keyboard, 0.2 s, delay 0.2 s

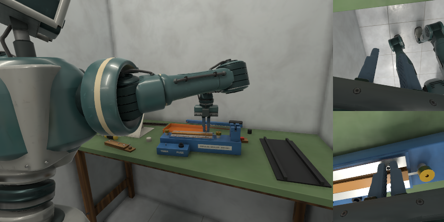R 182 294 803, 0 100 1, 96 0 -28, 8. L -394 206 758, 0 100 0, 70 0 -71, 33. Base. Camera 391, -1 23 97, 100 6 0

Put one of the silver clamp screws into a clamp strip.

R> f2 x8
